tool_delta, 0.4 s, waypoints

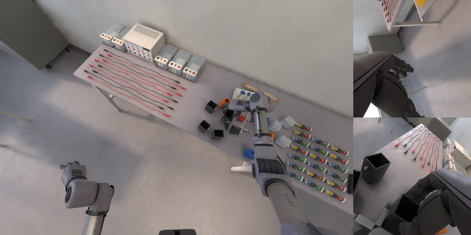R 329 791 334, 0 100 -1, -88 0 48, 41, tips 15 19 124, 23 75 125, 5 75 125, -12 43 55, -28 40 51. L -449 655 -41, -68 63 -36, 24 -27 -93, 96, tips 15 12 123, 26 -105 124, 5 -106 125, -16 -106 122, -40 -102 103. Base. Camera 916, 0 93 36, 100 0 0

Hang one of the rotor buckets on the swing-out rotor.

R500500521500500500485t502522495i499489498m500489497r500500500l500500500 L500500500 B500500500
